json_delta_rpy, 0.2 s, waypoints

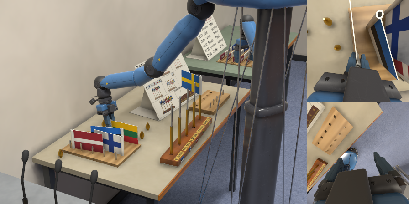R 519 -373 1033, 0 0 -100, 0 -100 0, 94. L 436 493 841, -24 -8 -97, -32 95 1, 17. Base. Camera -1478 1220 1865, 82 -41 -40, -45 -89 -1

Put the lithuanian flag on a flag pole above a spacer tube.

{"right": {"position": {"x": -0.1, "y": 0.1, "z": 0.1}}, "left": {"position": {"x": 0.0, "y": -0.1, "z": -0.1}, "rotation": {"roll": 0.0, "pitch": -0.1, "yaw": 0.0}, "grip": 0.00}, "base": {"forward": 0.2, "left": 0.0, "turn_left": 0.0}}
